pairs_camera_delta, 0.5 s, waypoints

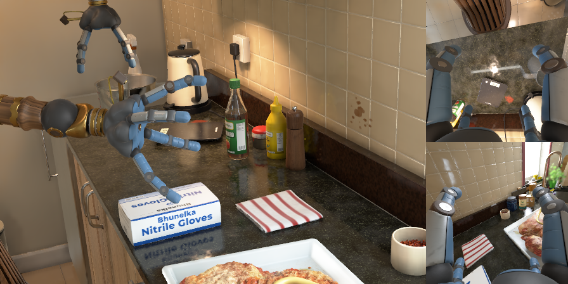R -45 -21 1259, 98 10 -15, -14 97 -22, 195, tips 0 -109 179, 110 0 179, 0 138 161, -138 0 161. L -344 -255 1970, 8 96 26, -84 -8 54, 195, tips 0 110 179, 110 0 179, 0 -110 179, -110 0 179. Camera 674, -6 -94 -34

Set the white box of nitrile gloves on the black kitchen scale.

R: position x=-37 y=+21 z=+82 rotation rx=-11.0 ry=-26.4 rz=+16.4 thumb thumb_x=+0 thumb_y=-1 thumb_z=+0 index index_x=+0 index_y=+0 index_z=+0 middle middle_x=+0 middle_y=+0 middle_z=+0 ring ring_x=+0 ring_y=+0 ring_z=+0 | L: position x=-15 y=-3 z=+11 rotation rx=+0.0 ry=+0.0 rz=+0.1
